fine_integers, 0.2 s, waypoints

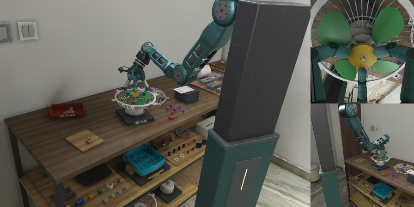R 478 202 957, 0 0 -100, 25 -97 0, 45, tips 0 -31 137, 27 16 137, -27 15 136. Base. Camera -718 627 1530, 82 -37 -44, -38 -92 7
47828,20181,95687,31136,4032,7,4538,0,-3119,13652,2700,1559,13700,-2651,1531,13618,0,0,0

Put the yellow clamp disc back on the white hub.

47832,20185,95279,31137,4024,15,3057,0,-2543,13380,1900,959,13293,-1752,831,13118,0,0,3
